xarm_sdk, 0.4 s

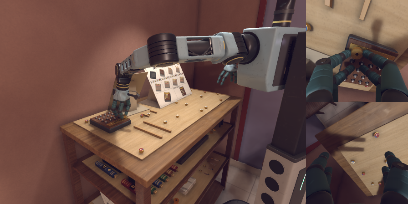R 486 -227 135, 15 0 -99, 0 100 0, 112, tips 19 -66 131, 19 66 131, -19 66 131, -19 -66 131. L 393 581 68, 9 10 -99, -69 72 0, 21, tips 18 18 131, 19 -19 131, -19 -13 129, -19 13 129. Base. Camera -429 790 418, 85 -40 -33, -43 -90 0
right.set_servo_cartesian([486.4, -227.2, 134.7, -179.9, 8.7, 179.9])
right.set_gripper_position(850)
right.move_thumb(18.6, -65.9, 131.1)
right.move_index(18.6, 65.7, 131.2)
right.move_middle(-18.6, 65.7, 131.2)
right.move_ring(-18.6, -65.7, 131.2)
left.set_servo_cartesian([392.6, 581.0, 67.7, 179.7, 7.8, -136.1])
left.set_gripper_position(161)
left.move_thumb(18.5, 18.3, 130.9)
left.move_index(18.6, -19.0, 131.1)
left.move_middle(-18.6, -12.9, 129.5)
left.move_ring(-18.6, 13.3, 129.2)
base.move(0.0, 0.0, 0.0)

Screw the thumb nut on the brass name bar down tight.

right.set_servo_cartesian([486.6, -226.8, 134.7, -179.9, 8.7, 179.9])
left.set_servo_cartesian([397.1, 565.1, 67.9, 179.9, 7.6, -195.8])
left.set_gripper_position(29)
left.move_thumb(18.4, -3.2, 120.1)
left.move_index(18.6, 13.9, 113.1)
left.move_middle(-18.6, 12.5, 115.7)
left.move_ring(-18.6, -12.2, 115.6)
base.move(-0.1, -0.2, 0.0)
